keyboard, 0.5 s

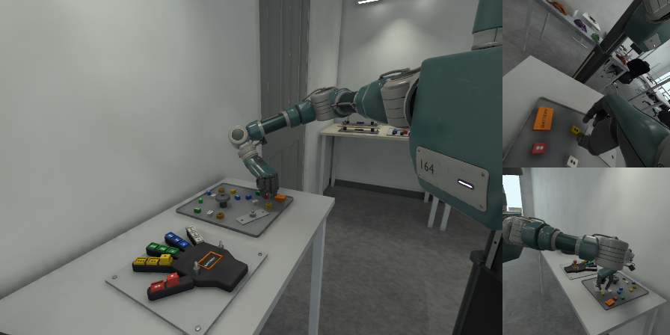R 46 355 765, 5 100 -5, 70 -7 -71, 10, tips 15 29 124, 16 65 125, 6 44 74, -10 40 66, -22 39 59. Base. Camera 407, -1 31 95, 100 3 0

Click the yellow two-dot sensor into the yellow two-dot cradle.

> d1 f8 w1
